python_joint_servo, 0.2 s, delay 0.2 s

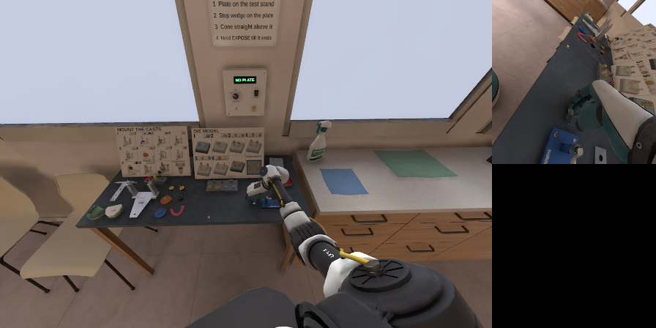R joints 27 20 68 52 -81 -68, 516 -299 15, 0 0 -100, 51 86 0, 8, tips 15 33 125, 24 58 126, 6 56 126, -10 40 61, -22 40 54. Torso joints 458. Base. Head -26 41. Camera 67 -41 729, 68 -32 -66, -43 -90 0
arm.servo_j([0.468, 0.346, 1.180, 0.901, -1.408, -1.182])
arm.gripper.move(0.008)
arm.move_thumb(0.015, 0.033, 0.125)
arm.move_index(0.024, 0.058, 0.126)
arm.move_middle(0.006, 0.056, 0.126)
arm.move_ring(-0.010, 0.040, 0.061)
arm.move_little(-0.022, 0.040, 0.054)
torso.move(0.458)
base.move(0.000, 0.000, 0.000)
head.move(-0.446, 0.712)

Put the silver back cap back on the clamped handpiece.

arm.servo_j([0.545, 0.363, 1.180, 0.943, -1.593, -1.308])
arm.gripper.move(0.000)
arm.move_thumb(0.016, 0.040, 0.123)
arm.move_index(0.023, 0.054, 0.125)
arm.move_middle(0.006, 0.053, 0.125)
arm.move_ring(-0.010, 0.041, 0.059)
arm.move_little(-0.021, 0.040, 0.053)
head.move(-0.444, 0.711)
